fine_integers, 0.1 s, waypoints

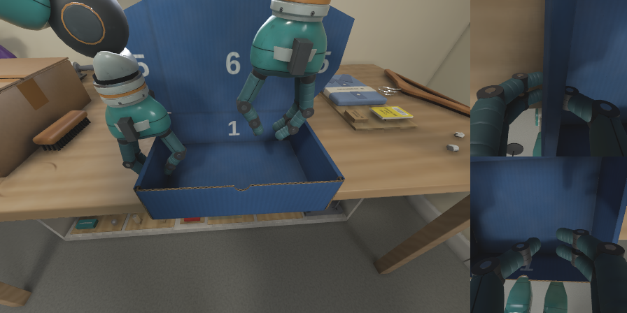R 449 -56 871, 5 7 -100, 9 -99 -7, 18, tips 0 -18 145, 12 17 146, -12 17 146. L 440 139 779, 1 -7 -100, 6 -100 7, 4, tips 0 8 142, 12 -12 145, -12 -12 145. Base. Head 0 42. Camera 191 0 1038, 74 0 -67, 0 -100 0
44899,-5646,87084,-30692,-1325,-780,1788,0,-1817,14506,1151,1700,14634,-1152,1663,14647,43997,13894,77920,30659,914,90,358,0,843,14181,1152,-1228,14524,-1151,-1222,14502,0,0,0,-4,7329

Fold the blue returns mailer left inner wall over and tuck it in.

44497,-2376,88813,-27110,-1381,-3426,1155,0,-1666,14510,1151,1574,14648,-1152,1489,14640,46903,14014,77613,30617,907,29,0,0,-1053,13174,1151,768,13518,-1152,692,13494,47,18,-1,114,7274
